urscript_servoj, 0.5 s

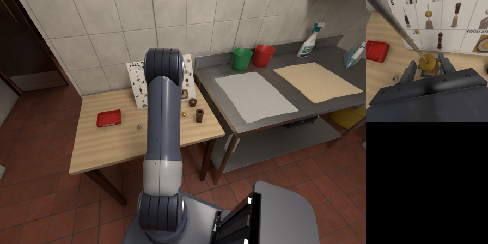R joints 72 50 81 69 30 82, 352 -548 130, 61 -35 -71, -50 -87 1, 60. Torso joints 522. Camera -32 78 745, 23 -62 -75, -93 -35 0
servoj([1.2511, 0.8770, 1.4133, 1.1960, 0.5280, 1.4283])
rq_move(116)
set_torso([0.522])

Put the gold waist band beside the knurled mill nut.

servoj([1.2489, 0.8810, 1.4094, 1.2027, 0.5269, 1.4342])
rq_move(209)
